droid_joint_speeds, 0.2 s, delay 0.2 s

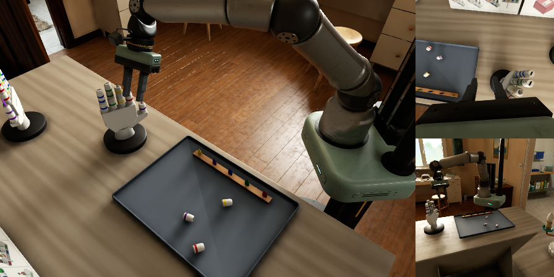R joints -25 45 -59 78 65 80 83, 674 -7 229, 24 38 -89, 85 -53 1, 34. Torso joints 528. Base. Camera 531 684 743, -6 -70 -71, -100 8 1

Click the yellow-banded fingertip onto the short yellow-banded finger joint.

[-0.53, 0.00, -0.15, 0.28, -0.56, -0.11, -0.75, 0.69, -0.002, 0.000, 0.000, 0.00]
